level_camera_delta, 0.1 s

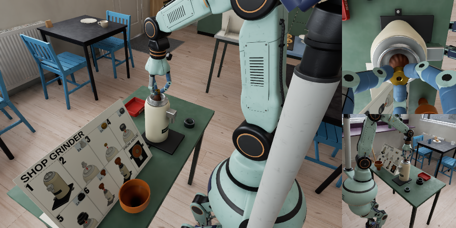R -29 466 705, 1 100 0, 52 -1 -86, 17, tips 0 -16 145, 16 7 145, -13 9 145. Base. Camera 742, 4 64 77, 100 -6 0

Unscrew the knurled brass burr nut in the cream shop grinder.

R500499501500493500485t500523486i472483480m529485478
